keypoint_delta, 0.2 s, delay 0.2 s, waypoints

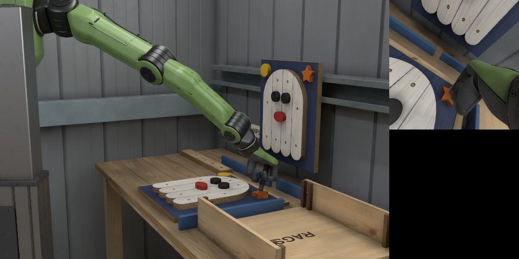R 200 438 1351, -2 100 0, 90 2 44, 0, tips 21 44 80, 17 48 125, 6 44 75, -10 40 66. Base. Camera 486, 0 19 98, 100 0 0

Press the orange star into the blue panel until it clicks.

R493510499512502502512500502t500501500i500500500m500500500r500500500 B500500500
